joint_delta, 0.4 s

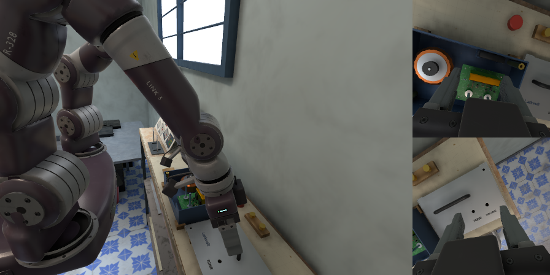R joints 18 -5 25 124 2 19 -2, 373 -290 1002, 29 -8 -95, -31 -95 -1, 61. L joints -36 7 40 96 -21 24 61, 409 -27 949, 29 -3 -96, 10 -99 7, 67. Torso joints 692. Base. Camera 196 -556 1336, 36 85 -38, 93 -37 5

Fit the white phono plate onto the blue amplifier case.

R500500500500499500501500 L680484484524703442466464
